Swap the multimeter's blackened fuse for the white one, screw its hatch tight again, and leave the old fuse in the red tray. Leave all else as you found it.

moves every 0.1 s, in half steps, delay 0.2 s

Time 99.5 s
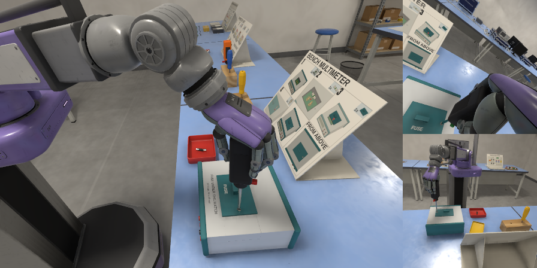C537 R515565317498600502596502474036t514520622i521570623m504571623r488567620l472566608e465517328

R500506500501502502500
hold
hold
R498508501
hold
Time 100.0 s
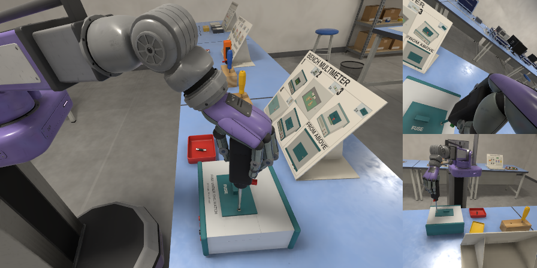C537 R515565317498600502596503473036t514520622i521570623m504571623r488567620l472566608e465517328

hold
R500506500500502500500
hold
R498508501
hold
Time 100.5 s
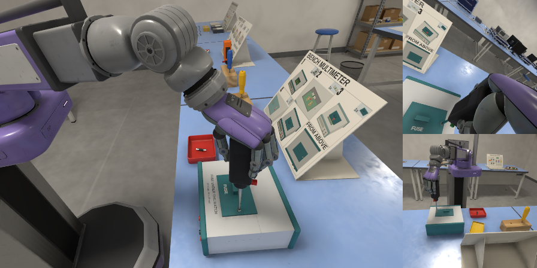C537 R515565317498600502596502472036t514520622i521570623m504571623r488567620l472566608e465517329

hold
R500506500501502502500
hold
R500508500
hold
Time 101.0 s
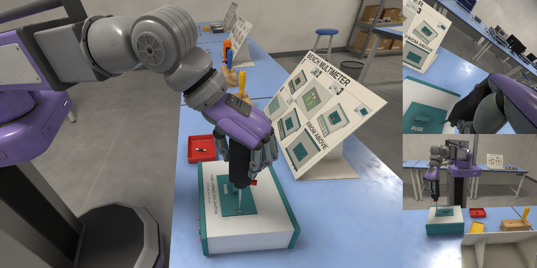C537 R515565317498600502596503471036t514520622i521570623m504571623r488567620l472566608e465517329

Rt504538484
hold
R498506501500502500500
hold
R498508501
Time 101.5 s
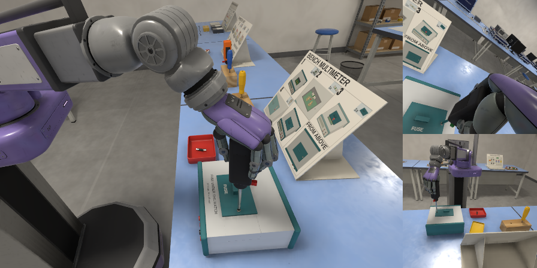C537 R515565317498600502596503471036t515520622i521570623m504571623r488567619l472566608e465517329

hold
R500506500501502502500
hold
R500508500
hold
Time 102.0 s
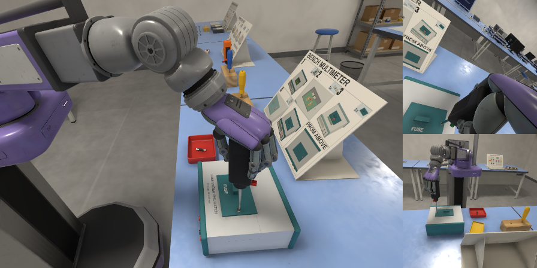C537 R515565317498600502595503470036t515520622i521570623m504571623r488567619l472566608e465517329

hold
hold
R498506501501502502500
hold
hold
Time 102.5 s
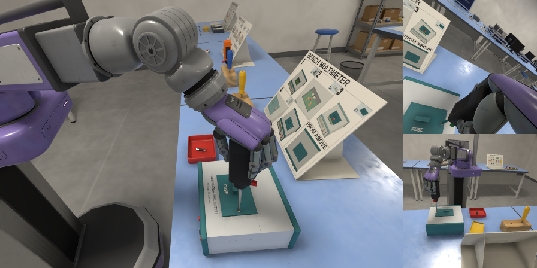C537 R515566317498600502595503469036t515520622i521570623m504571623r488567619l472566608e465518329

R499506498
R499508498500502500500
hold
hold
R500506500501502502500
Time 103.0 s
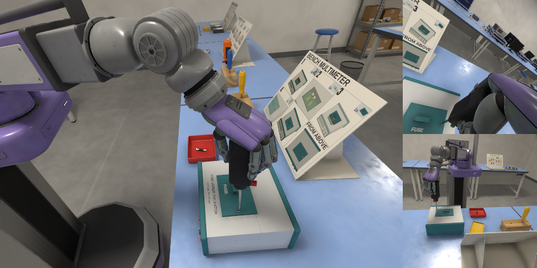C537 R515566317498600502595502469036t511519621i521569623m504571623r488568620l472566608e465518330

R499506498t511539485i499480495
Rt515539485r500493498
R498508497t518540485m500484495
Rt520540485
Rt521540484r500496499
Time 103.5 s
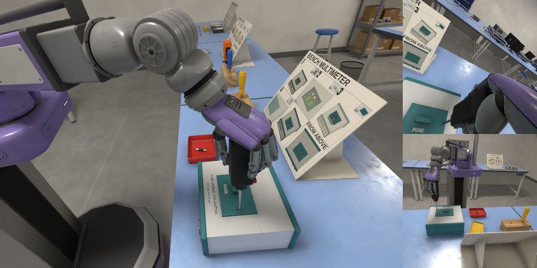C537 R515566317499600503595502470035t504520621i522567623m506573623r487567619l472566608e465518330

R500498500500500500500t522540484i498481494m498483495
R500498500
Rt523540483
hold
Rt524541482
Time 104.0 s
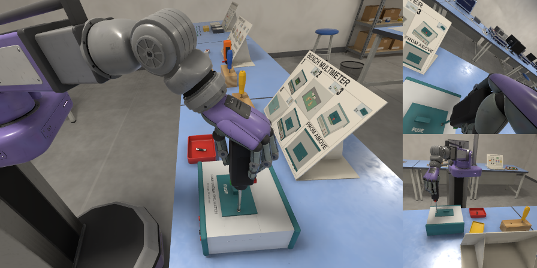C537 R515566317499600503596502472035t506519621i522567623m506573623r487565619l472566608e464518329

R500498500500500500500
R500498500500486500500
R498496501500472500500
R498494501500466500500i497479494r501499500
R498494501500464500500
R497492502500464500500
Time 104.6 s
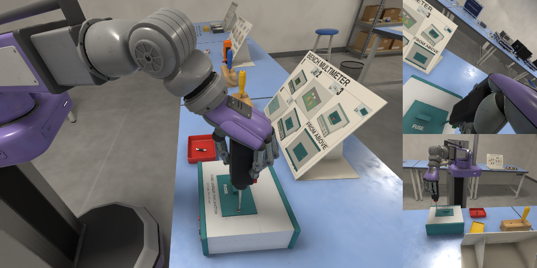C537 R515565317498600502599502487036t513519621i522569623m505572623r487564619l472566608e464518325

R497492502500464500500t514540483i499475493
R497492502500466500500t511538483
R497490502501464502500t507537484
R496490500501464502500
R496490500502468499500t500536485i500472492m500487495r499504502
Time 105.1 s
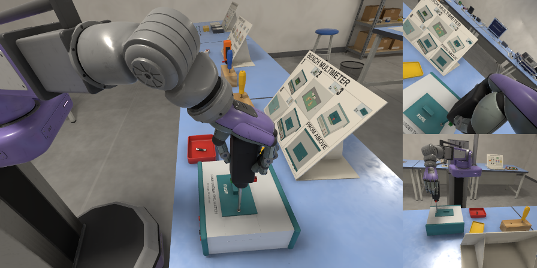C537 R514565317497600501597502524034t526522622i519572623m504570623r488560618l472566608e467517317

Rt497535486i501473493m500490496r500498499
R498494501501494502500t493535486r500496499
R498498501t492535486
Rt492536486
R497498499500502500500t493536485
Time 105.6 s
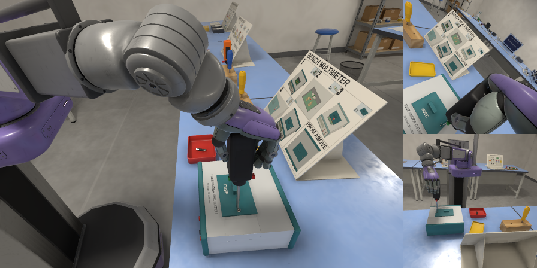C537 R514564317497600501592502538033t528522622i519572623m503568622r488561618l472566608e469517314

hold
R500492500t494537485i501474493r501497499
R498482501
R498470504t494536485r501495499
R499460510500502500500
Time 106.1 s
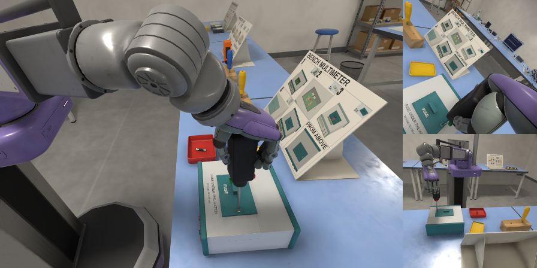C537 R514563317497600501593502538035t521521622i520572623m503570623r488563619l472566608e469516314

R505460530
R514472567500504500500t496538484i500476493
R522486598
R524496613503504501500
R523500615
